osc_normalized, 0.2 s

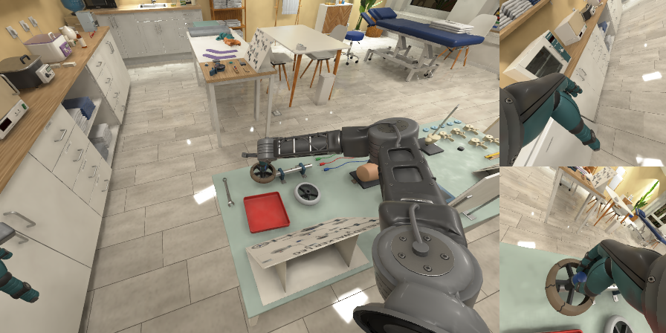R 455 -626 112, -1 0 -100, 37 -93 -1, 18, tips 14 29 124, 24 62 125, 6 62 125, -10 41 59. L 600 60 391, 0 0 -100, -100 0 0, 96, tips 15 12 123, 21 -106 124, 4 -106 125, -13 -107 122. Head -60 47. Camera 200 -69 766, 35 -59 -73, -86 -51 0

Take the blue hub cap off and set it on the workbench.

[0.000, 0.002, 0.014, 0.000, 0.000, 0.000, 0.93, 0.000, 0.000, 0.000, 0.000, 0.000, 0.000, 0.000, 0.000, 0.000, 0.000, 0.000, 0.000, 0.000, 0.000, 0.000, 0.000, 0.000, 0.000, -1.00, 0.000, 0.000, 0.000, 0.000, 0.000, 0.000, 0.000, 0.000, 0.000, 0.000, 0.000, 0.000, 0.000, 0.000]
